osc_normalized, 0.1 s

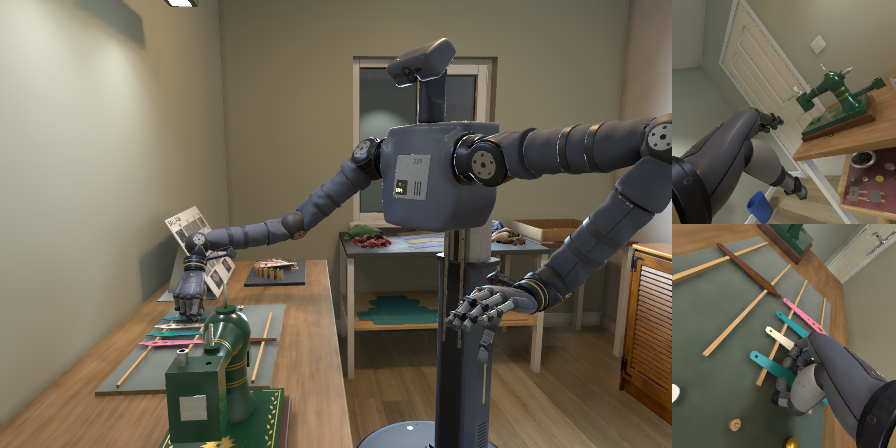R 599 -333 13, -1 -1 -100, 51 86 -1, 8, tips 17 29 107, 18 60 109, 6 43 74, -9 40 66, -22 40 59. L 337 379 152, 72 0 -70, -70 0 -72, 96, tips 15 12 123, 21 -106 124, 4 -106 125, -13 -107 122, -28 -104 102. Base. Camera 900 829 459, -54 -83 -16, -83 55 -1

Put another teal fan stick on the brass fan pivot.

[0.000, 0.000, 0.000, 0.000, 0.000, 0.000, 0.85, 0.000, 0.000, 0.000, 0.000, 0.000, 0.000, -0.003, -0.001, -0.012, -0.006, 0.000, -0.004, 0.005, 0.000, -0.007, 0.000, 0.000, 0.000, 0.000, 0.000, 0.000, -1.00, 0.000, 0.000, 0.000, 0.000, 0.000, 0.000, 0.000, 0.000, 0.000, 0.000, 0.000, 0.000, 0.000, 0.000, 0.000, 0.000, 0.000, 0.000]
